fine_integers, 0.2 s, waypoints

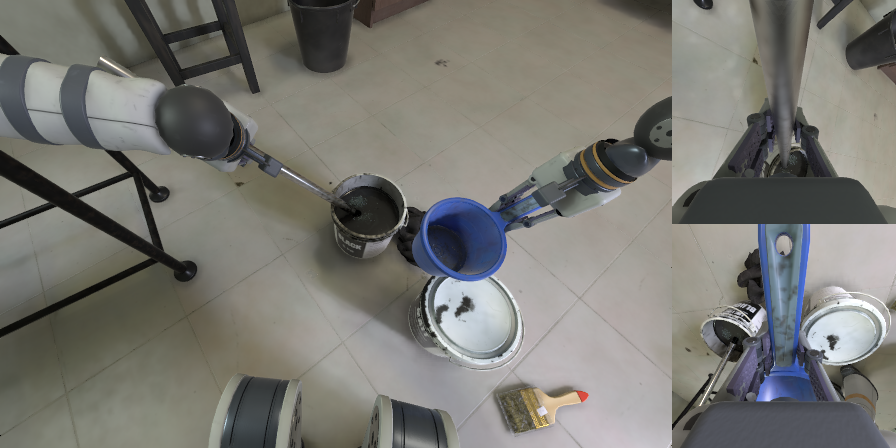R 518 -261 324, 3 24 -97, -81 -56 -16, 27. L 562 232 376, 58 23 -78, 78 -41 47, 20. Camera 243 10 745, 45 7 -89, 15 -99 0
51821,-26056,32414,-25852,13394,1151,2674,56228,23162,37649,23214,16120,9639,1975

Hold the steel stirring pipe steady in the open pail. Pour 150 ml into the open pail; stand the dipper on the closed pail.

47519,-29656,32314,-26356,13651,1972,0,56207,23152,37707,23192,16110,9625,0
